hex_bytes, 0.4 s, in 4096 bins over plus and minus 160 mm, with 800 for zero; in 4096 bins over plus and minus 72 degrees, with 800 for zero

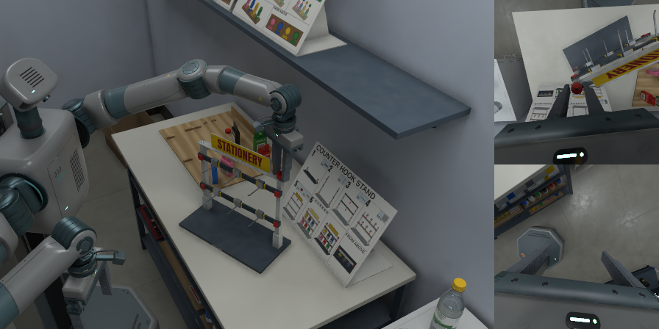R -362 986 722, 0 100 0, -12 0 -99, 128. L 101 913 1174, 0 100 0, -56 0 83, 34. Base. Camera 1999, 0 60 80, 100 0 0

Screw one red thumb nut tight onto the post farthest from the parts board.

8008008008008008000007F78007FD8057FD2C2BC8800800800
